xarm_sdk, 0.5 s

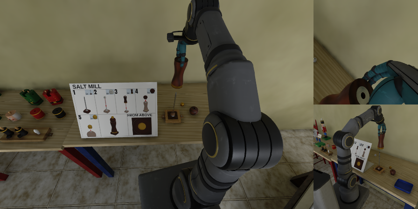R 475 -72 1178, 0 0 -100, 98 -21 0, 50, tips 13 4 105, 20 66 105, 6 67 105. Base. Camera 16 140 1446, 65 -16 -74, -23 -97 0
arm.set_servo_cartesian([475.2, -72.3, 1177.8, 179.9, -0.1, 78.0])
arm.set_gripper_position(528)
arm.move_thumb(12.8, 3.9, 104.6)
arm.move_index(20.0, 66.2, 105.3)
arm.move_middle(5.6, 66.9, 105.3)
base.move(0.0, 0.0, 0.0)

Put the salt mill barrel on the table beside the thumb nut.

arm.set_servo_cartesian([558.8, -119.6, 1095.3, 179.8, -0.1, 78.0])
arm.set_gripper_position(370)
arm.move_thumb(13.6, 20.4, 103.8)
arm.move_index(19.1, 56.7, 104.1)
arm.move_middle(5.4, 59.5, 103.9)
